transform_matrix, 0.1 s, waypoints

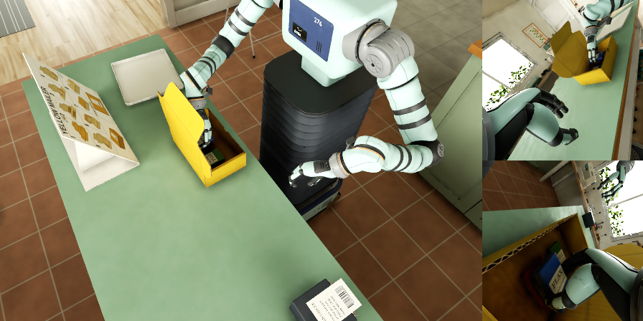R 485 -46 866, 37 -1 -93, 1 100 -1, 47, tips 13 9 105, 17 69 105, 3 69 105. L 364 332 982, 17 -12 -98, -80 56 -21, 31, tips 13 -17 104, 18 -61 106, 3 -61 105. Base. Camera 763 625 1775, -31 -47 -83, -82 57 -1
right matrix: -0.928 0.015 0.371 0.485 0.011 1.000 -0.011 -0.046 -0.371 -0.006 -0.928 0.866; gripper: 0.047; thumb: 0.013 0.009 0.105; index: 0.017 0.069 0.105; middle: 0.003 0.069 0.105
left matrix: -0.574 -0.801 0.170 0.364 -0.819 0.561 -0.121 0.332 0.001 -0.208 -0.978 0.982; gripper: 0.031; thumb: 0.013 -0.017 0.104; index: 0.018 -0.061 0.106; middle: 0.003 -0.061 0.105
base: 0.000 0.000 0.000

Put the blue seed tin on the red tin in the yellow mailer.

right matrix: -0.927 0.022 0.374 0.485 0.017 1.000 -0.015 -0.047 -0.374 -0.007 -0.927 0.852; gripper: 0.032; thumb: 0.013 0.013 0.105; index: 0.017 0.066 0.105; middle: 0.003 0.067 0.105
left matrix: -0.576 -0.798 0.175 0.365 -0.817 0.563 -0.122 0.332 -0.001 -0.213 -0.977 0.981; index: 0.018 -0.061 0.105
